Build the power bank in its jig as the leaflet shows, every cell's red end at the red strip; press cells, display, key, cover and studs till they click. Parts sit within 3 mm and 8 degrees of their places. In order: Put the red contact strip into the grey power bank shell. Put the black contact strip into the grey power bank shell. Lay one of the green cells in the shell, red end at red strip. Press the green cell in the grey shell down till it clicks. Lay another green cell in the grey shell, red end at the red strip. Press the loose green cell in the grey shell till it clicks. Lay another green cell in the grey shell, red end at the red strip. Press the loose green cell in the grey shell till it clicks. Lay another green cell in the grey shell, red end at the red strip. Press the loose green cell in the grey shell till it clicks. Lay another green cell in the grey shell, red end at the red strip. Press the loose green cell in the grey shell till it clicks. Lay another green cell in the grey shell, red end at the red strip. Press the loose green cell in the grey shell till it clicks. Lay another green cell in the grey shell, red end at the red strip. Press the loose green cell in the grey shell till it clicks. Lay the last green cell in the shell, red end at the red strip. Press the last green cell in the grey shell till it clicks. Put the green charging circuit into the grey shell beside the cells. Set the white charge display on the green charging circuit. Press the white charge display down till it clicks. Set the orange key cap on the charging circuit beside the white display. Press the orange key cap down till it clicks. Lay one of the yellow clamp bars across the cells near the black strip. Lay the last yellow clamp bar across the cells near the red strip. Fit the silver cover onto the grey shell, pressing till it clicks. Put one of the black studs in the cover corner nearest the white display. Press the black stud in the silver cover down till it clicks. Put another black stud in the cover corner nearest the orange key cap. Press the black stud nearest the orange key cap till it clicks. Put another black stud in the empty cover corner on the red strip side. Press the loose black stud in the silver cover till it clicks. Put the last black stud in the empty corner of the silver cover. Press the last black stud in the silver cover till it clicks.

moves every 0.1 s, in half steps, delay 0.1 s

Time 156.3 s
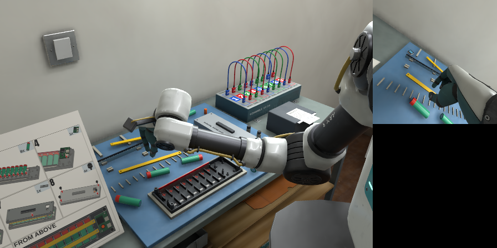C531 R462632435495600507448492585004t515533624i515561625m506544574r490540566l479539560e551606384

R405498555
R424500544
R448502530
R475500516
R492496504502498501500
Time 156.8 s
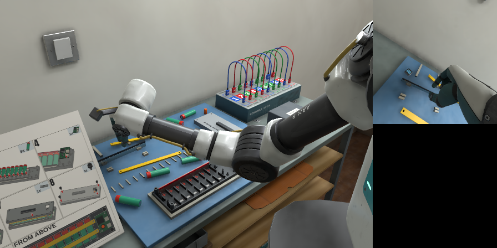C531 R446633445495600507447492584004t515533624i515561625m506544574r490540566l479539560e531601382

R501496498
R502496497502500501500
hold
hold
hold
